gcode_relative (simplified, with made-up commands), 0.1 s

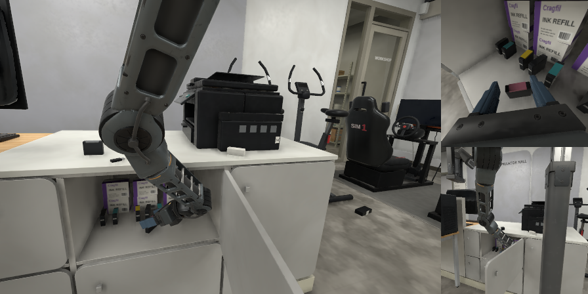R 804 8 49, 67 54 -52, 62 -78 -1, 64. Camera 149 156 480, 81 -54 -24, -54 -84 5

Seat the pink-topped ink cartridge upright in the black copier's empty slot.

G91 G1 X-0.3 Y-0.6 Z-0.7 A0.0 B0.0 C0.0 S61.0
